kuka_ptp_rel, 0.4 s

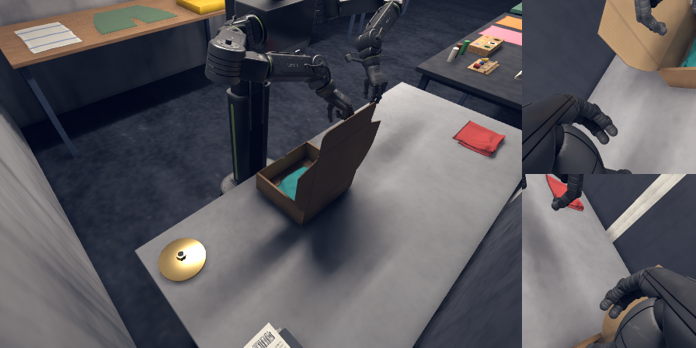R joints 107 52 -115 132 49 -53 66, 457 -105 223, 9 0 -100, 86 50 8, 36, tips 13 15 105, 20 64 105, 5 63 105, -8 33 56, -18 33 50. L joints 108 48 -117 132 49 -53 70, 458 95 222, 9 0 -100, -86 50 -8, 36, tips 13 -15 105, 20 -64 105, 6 -64 105, -8 -34 55, -18 -32 50. Torso joints 762. Base. Camera 851 -874 796, -49 50 -71, 70 71 1

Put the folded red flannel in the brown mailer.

R: PTP_REL {A1 0.05, A2 0.28, A3 -0.03, A4 0.24, A5 -0.08, A6 0.01, A7 -0.02}
R: GRIP(35.5)
L: PTP_REL {A1 0.04, A2 -0.14, A3 0.08, A4 0.17, A5 -0.06, A6 -0.25, A7 0.23}
L: GRIP(36.0)
SET_base({forward 30.1, left 87.0, turn_left 0.86})
